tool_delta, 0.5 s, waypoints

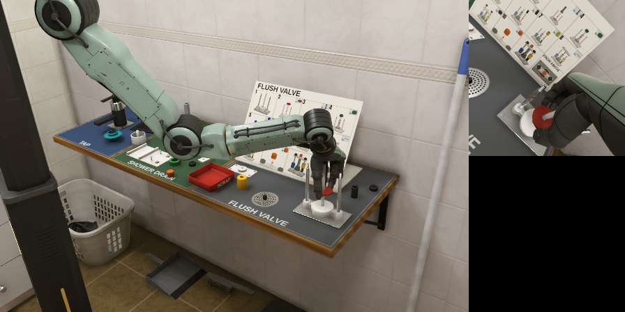R 219 711 1121, -2 99 -11, 48 10 87, 48, tips 20 20 149, 31 88 150, 8 88 150, -14 52 67. Base. Camera 802, -3 47 88, 100 6 0

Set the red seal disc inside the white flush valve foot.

R501502522511497501486t501511499i499495500m500495499r500500500 B500500500
